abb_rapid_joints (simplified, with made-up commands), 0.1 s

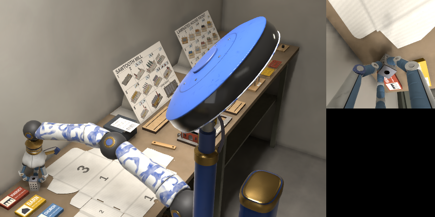R joints 15 71 56 39 -55 74 -104, 750 12 38, 19 0 -98, -51 86 -10, 21, tips 0 -4 146, 22 12 146, -23 13 146. Torso joints 515. Base. Camera -380 869 1180, 44 -73 -53, -86 -51 -1
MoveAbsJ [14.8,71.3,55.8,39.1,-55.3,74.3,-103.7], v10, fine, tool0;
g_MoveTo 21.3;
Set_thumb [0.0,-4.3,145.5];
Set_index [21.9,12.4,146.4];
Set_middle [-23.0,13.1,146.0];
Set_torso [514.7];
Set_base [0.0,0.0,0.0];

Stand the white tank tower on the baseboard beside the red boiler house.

MoveAbsJ [16.8,69.1,58.9,43.1,-57.4,75.3,-100.2], v200, fine, tool0;
g_MoveTo 3.9;
Set_thumb [0.0,5.9,139.3];
Set_index [5.4,2.7,138.7];
Set_middle [-6.5,4.4,138.5];
